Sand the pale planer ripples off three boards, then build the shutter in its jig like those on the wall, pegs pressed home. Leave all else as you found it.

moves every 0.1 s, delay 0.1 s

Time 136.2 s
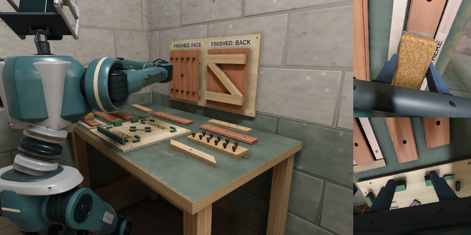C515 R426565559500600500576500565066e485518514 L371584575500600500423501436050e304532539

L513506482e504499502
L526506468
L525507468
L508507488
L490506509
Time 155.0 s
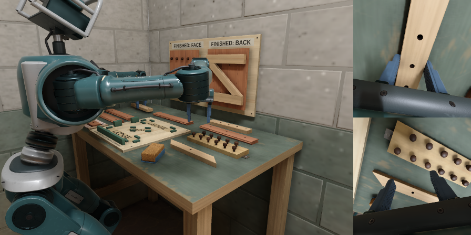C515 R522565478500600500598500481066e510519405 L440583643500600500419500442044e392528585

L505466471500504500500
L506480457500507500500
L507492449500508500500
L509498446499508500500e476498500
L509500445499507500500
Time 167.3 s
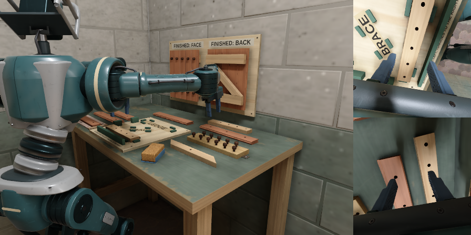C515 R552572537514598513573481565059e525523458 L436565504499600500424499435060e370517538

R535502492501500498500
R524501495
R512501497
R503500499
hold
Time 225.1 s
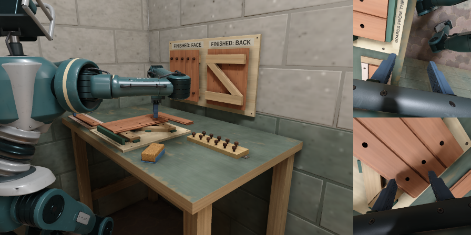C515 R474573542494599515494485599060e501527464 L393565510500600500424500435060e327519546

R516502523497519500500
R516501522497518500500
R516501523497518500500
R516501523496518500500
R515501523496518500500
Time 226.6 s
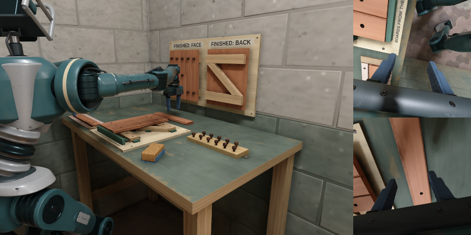C515 R496574575500600500575500567060e478525503 L393565510500600500424500435060e327519546

hold
hold
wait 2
R501501500
hold
hold
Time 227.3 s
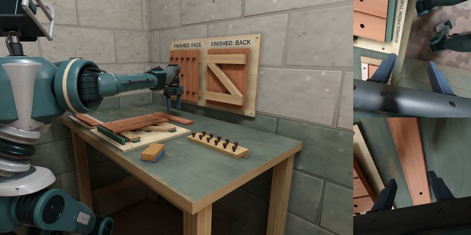C515 R496574575500600500575500567060e478525503 L393565510500600500424500435060e327519546

hold
R496507506500500500513
R492516511
R491523513
R494526510
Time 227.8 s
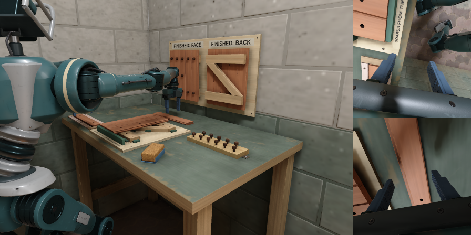C515 R494580579500600500575500567073e473527507 L393565510500600500424500435060e327519546

R497524506
R499521502
R500512500
hold
hold
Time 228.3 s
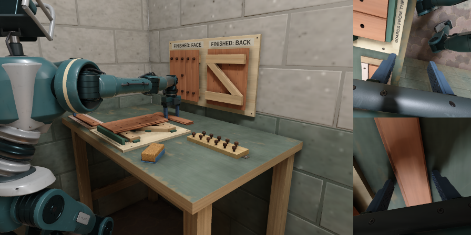C515 R493588580500600500575500567073e470531509 L393565510500600500424500435060e327519546

hold
R500500500500500500460
R500500500500500500460
R500500500500500500460
R500500500500500500460
R500500500500500500460
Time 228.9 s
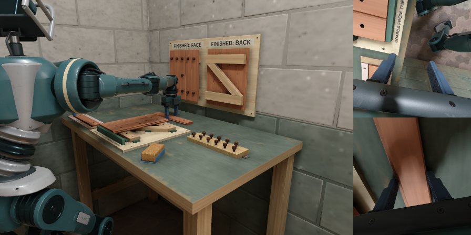C515 R493588580500600500575500567056e470531509 L393565510500600500424500435060e327519546

R500500500500500500490
R500494500500500500490
R500484500500500500490
R499470498
R498457494
R497459490500496501500
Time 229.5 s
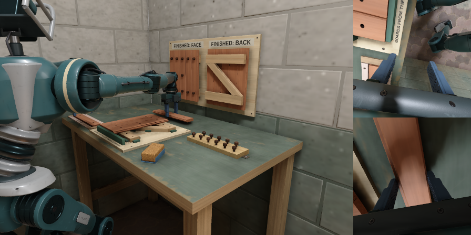C515 R493579580501600500575500567055e473526507 L393565510500600500424500435060e327519546

R496472485500489501500
R495486480500484500500
R493493477500482500500
R492497474500481501500
R492499473500481501500
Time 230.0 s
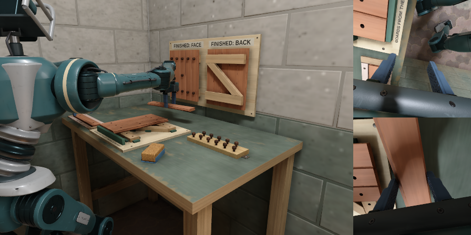C515 R490569571501600500559499581055e484524497 L393565510500600500424500435060e327519546

R492499472500481501500
R491499473499481500500
R492499473499481500500
R492500472500481500500
R492500472500481501500
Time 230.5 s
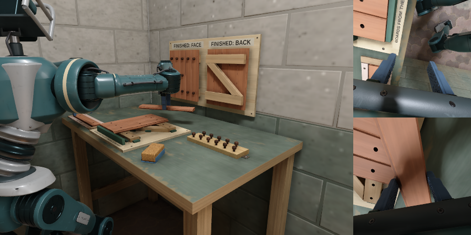C515 R486568554500600500523500597055e495526480 L393565510500600500424500435060e326519546

R491499472500481501500
R491499473499482500500
R492499472499482500500
R492499472500481500500
R492499472500481500500
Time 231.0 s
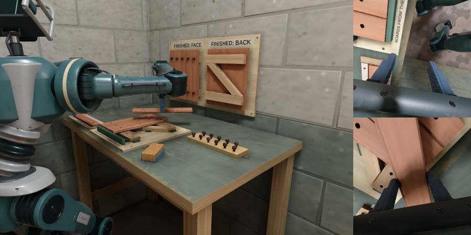C515 R482568541500600500491500600055e499526469 L393565510500600500424500435060e327519546

R492500472500481501500
R492500472499481501500
R492499472500482500500
R492499473500482500500
R492501474499482500500
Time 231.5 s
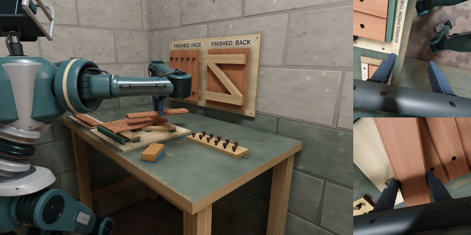C515 R477568524500600501454499589055e502526453 L393565510500600500424500435060e327519546

R493504475499482500500
R495509482500487500500
R497515490500494500500
R499516497
hold
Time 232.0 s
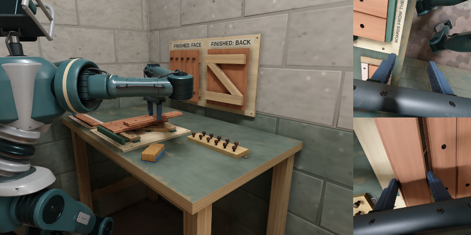C515 R474574514500600500435500576055e503526446 L393565510500600500424500435060e327519546

R500501500
hold
hold
R494501495
R488504490
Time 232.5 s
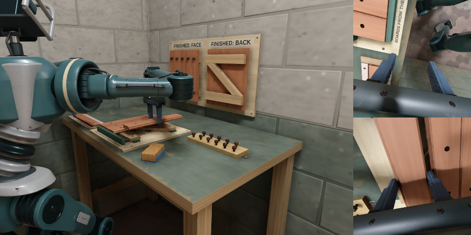C515 R473575513500600500435500576055e503526445 L393565510500600500424500435060e327519546

R485506487500501500500
R486508488
R491510493
R496512497
R498509498
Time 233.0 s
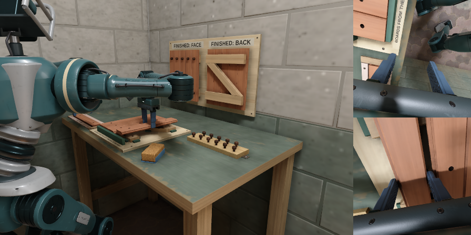C515 R468579509500600500436500576055e503526443 L393565510500600500424500435060e327519546

R498505498
R497502498
R497500498
hold
R498500497
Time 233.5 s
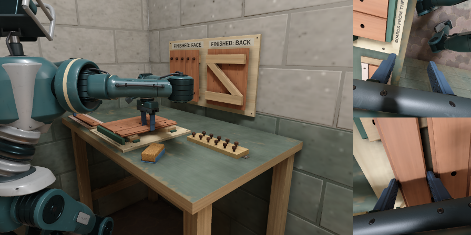C515 R467581508501600500435500576055e503527443 L393565510500600500424500435060e327519546

hold
hold
R500499500500500500500
hold
hold
hold
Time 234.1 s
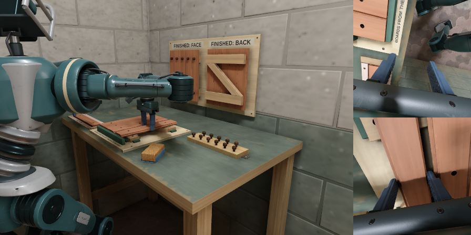C515 R467581508501600500436500577055e503527443 L393565510500600500424500435060e327519546

R500500500500500500510
R500500500500500500505
hold
R499499501504500505500
R499498501510500510500
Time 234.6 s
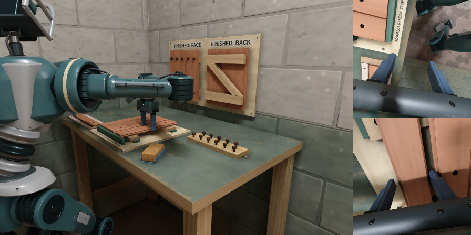C515 R467581508498600502436498577065e503526440 L393565510500600500424500435060e327519546

R500495500514499512500
R500495500514500511500
R498497502509500507500
R494499506504500503500
R492500508
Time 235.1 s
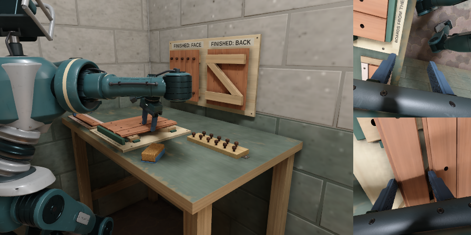C515 R466579509483596520438473574061e501523428 L393565510500600500424500435060e326519546

R492500508
R493500506
R494500505
R497500503
hold
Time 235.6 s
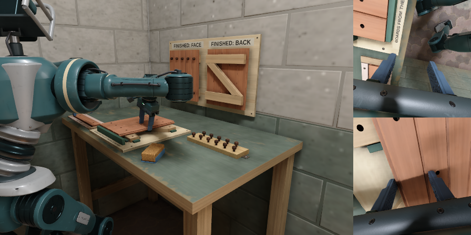C515 R463580511483596520438474574061e502524432 L393565510500600500424500435060e327519546

hold
R502499498 L494500502
R505497495 L486500503
R507488493 L479500504
R504479495500501500500 L476500505
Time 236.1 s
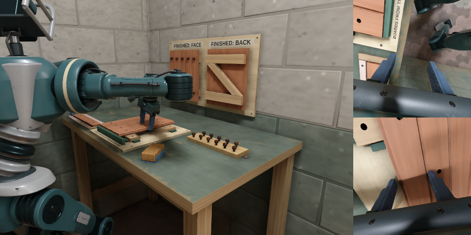C515 R465577510483596520438473574060e501523429 L388565511500600500424500435060e321519546

R491480505499506500500 L479500505
R477486516497512500500 L484500503
R468493523496516501500 L492500502
R464498526497518501500
R462501528497519500500
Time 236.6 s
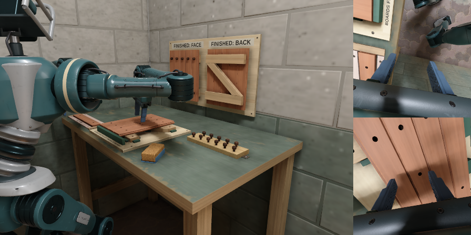C515 R453571518487597519456477587060e503527447 L381565513500600500424500435060e314520547

R461501528497519500500e494505562
R461501528496519501500
R462501527496519501500
R461501527497519501500
R461500528497519500500
